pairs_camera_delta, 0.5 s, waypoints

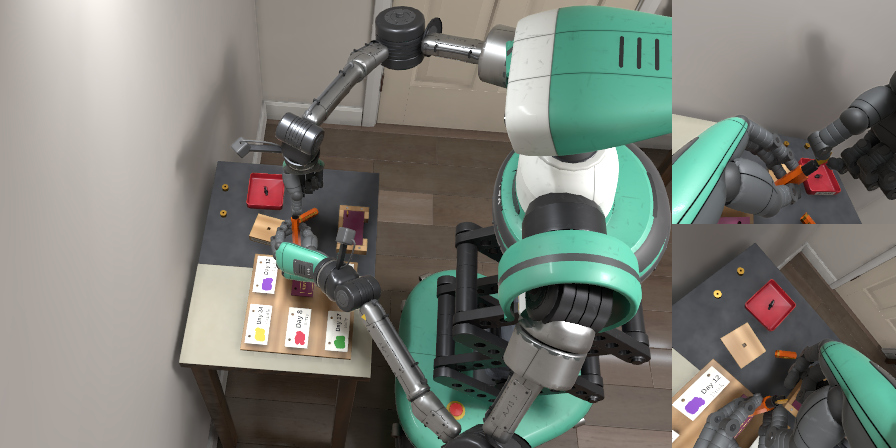R -75 -29 1347, 3 87 49, -7 -49 87, 11, tips 17 28 107, 18 65 108, 7 42 71, -10 41 62, -21 39 55. L -81 9 1357, -7 -52 85, 100 -4 6, 10, tips 15 -31 126, 24 -57 126, 5 -56 126, -10 -43 57, -21 -39 54. Base. Camera 1988, 4 -52 -85

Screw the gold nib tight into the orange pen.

R: position x=-2 y=-1 z=+2 rotation rx=-1.1 ry=-30.2 rz=-17.5 grip=-1 thumb thumb_x=+0 thumb_y=+1 thumb_z=+0 index index_x=+0 index_y=+0 index_z=+0 middle middle_x=+0 middle_y=+1 middle_z=+3 ring ring_x=+0 ring_y=+0 ring_z=+3 little little_x=+0 little_y=+0 little_z=+3 | L: grip=-10 thumb thumb_x=+2 thumb_y=-24 thumb_z=-8 index index_x=-3 index_y=+10 index_z=-4 middle middle_x=+0 middle_y=+12 middle_z=-7 ring ring_x=+0 ring_y=+1 ring_z=+0 little little_x=+0 little_y=-1 little_z=+0 | base forward=+0 left=+0 turn_left=+0.0
